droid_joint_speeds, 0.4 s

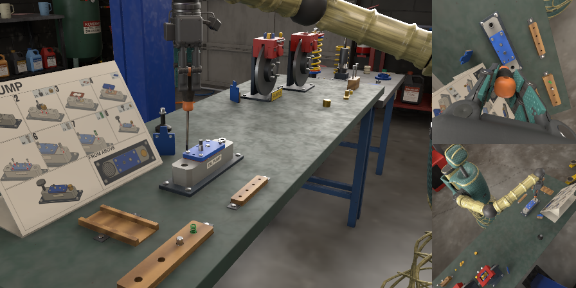R joints 108 2 92 73 106 98 -145, 746 235 246, 1 0 -100, -61 80 -1, 31. Torso joints 469. Camera 326 1094 453, 35 -87 -36, -93 -38 0

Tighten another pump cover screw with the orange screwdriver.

[-0.01, 0.01, -0.02, 0.02, 0.00, -0.02, 0.04, 0.80, 0.000]
